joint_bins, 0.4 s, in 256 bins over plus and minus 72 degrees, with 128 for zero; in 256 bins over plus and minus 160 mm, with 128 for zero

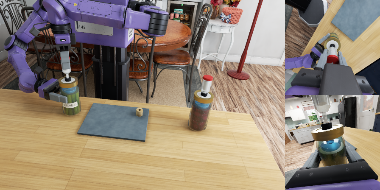R joints 27 41 123 100 129 41 -108, 450 20 88, 11 99 -5, 99 -11 0, 75. L joints 95 23 96 100 -43 -119 -119, 451 18 225, 0 0 -100, 84 55 0, 33. Torso joints 746. Base. Camera 1160 456 579, -84 -15 -52, -21 98 5

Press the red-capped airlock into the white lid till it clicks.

128 128 128 128 128 128 128 151 123 128 127 129 122 131 127 63 127 128 128 128
